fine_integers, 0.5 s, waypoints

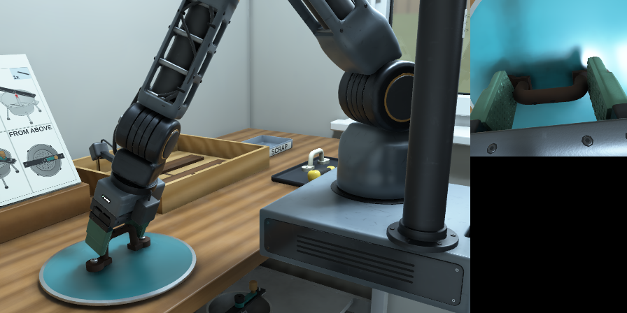R 364 325 57, 42 3 -91, 4 -100 -2, 71. Base. Camera -207 797 368, 56 -79 -25, -81 -58 -1
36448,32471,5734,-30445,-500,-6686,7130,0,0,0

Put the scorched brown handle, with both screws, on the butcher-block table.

36443,32399,7276,-30439,-490,-6683,6130,3,0,2
